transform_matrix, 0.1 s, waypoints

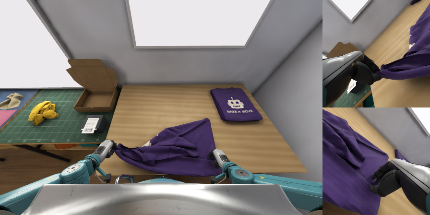R 252 -283 38, 4 0 -100, 99 -10 3, 17, tips 13 31 123, 23 64 127, 4 62 126. L 286 251 100, 17 -1 -99, -98 8 -17, 0, tips 11 -43 123, 21 -55 125, 5 -57 125. Base. Head 0 52. Camera 115 0 688, 62 0 -79, 0 -100 0
right matrix: 0.096 0.995 0.035 0.252 0.995 -0.096 0.001 -0.283 0.004 0.035 -0.999 0.038; gripper: 0.017; thumb: 0.013 0.031 0.123; index: 0.023 0.064 0.127; middle: 0.004 0.062 0.126
left matrix: -0.076 -0.982 0.170 0.286 -0.997 0.075 -0.012 0.251 -0.001 -0.171 -0.985 0.100; gripper: 0.000; thumb: 0.011 -0.043 0.123; index: 0.021 -0.055 0.125; middle: 0.005 -0.057 0.125
base: 0.000 0.000 0.000
head: 0.000 0.908

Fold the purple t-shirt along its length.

right matrix: 0.108 0.993 0.047 0.250 0.994 -0.108 -0.008 -0.284 -0.003 0.048 -0.999 0.026; gripper: 0.030; thumb: 0.014 0.024 0.124; index: 0.022 0.070 0.125; middle: 0.004 0.069 0.125
left matrix: -0.085 -0.982 0.171 0.285 -0.996 0.085 -0.012 0.251 -0.003 -0.171 -0.985 0.100; thumb: 0.020 -0.078 0.102; index: 0.019 -0.031 0.112; middle: 0.005 -0.044 0.118
head: 0.004 0.910
